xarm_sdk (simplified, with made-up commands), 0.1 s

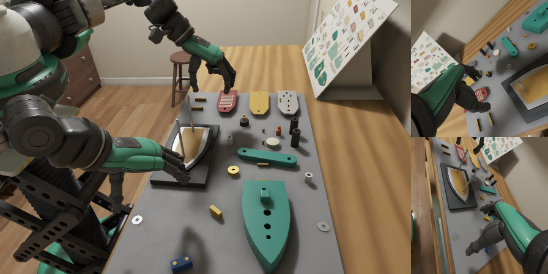R 427 -196 94, 0 0 -100, 68 74 0, 96, tips 15 -12 123, 21 106 124, 4 106 125, -13 107 122, -28 104 102. L 486 146 114, 1 3 -100, -100 3 -1, 69, tips 15 -5 125, 23 -88 125, 6 -89 125, -10 -40 66, -22 -39 60. Base. Camera 615 -492 442, -19 78 -60, 98 18 -9
right.set_servo_cartesian([427.4, -196.2, 94.5, 179.8, 0.0, 137.5])
right.set_gripper_position(850)
right.move_thumb(15.0, -12.1, 123.1)
right.move_index(21.1, 105.7, 124.2)
right.move_middle(4.0, 106.3, 125.3)
right.move_ring(-12.5, 106.7, 121.6)
right.move_little(-28.1, 104.4, 102.2)
left.set_servo_cartesian([486.3, 146.5, 114.1, -179.5, 1.8, -91.9])
left.set_gripper_position(609)
left.move_thumb(15.4, -4.9, 124.7)
left.move_index(23.5, -88.3, 125.3)
left.move_middle(6.1, -89.0, 125.5)
left.move_ring(-9.9, -40.0, 66.0)
left.move_little(-21.6, -38.9, 60.1)
base.move(0.0, 0.0, 0.0)

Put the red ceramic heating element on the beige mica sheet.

right.set_servo_cartesian([427.3, -196.0, 94.8, 179.9, 0.1, 137.5])
right.move_thumb(14.9, -12.0, 123.1)
left.set_servo_cartesian([499.2, 193.6, 96.7, -179.4, 2.2, -91.1])
left.set_gripper_position(607)
left.move_thumb(15.4, -5.1, 124.7)
left.move_index(23.5, -88.6, 125.3)
left.move_middle(6.1, -88.8, 125.4)
left.move_ring(-9.9, -40.0, 65.8)
left.move_little(-21.4, -39.4, 60.7)
base.move(0.1, -0.1, 0.0)
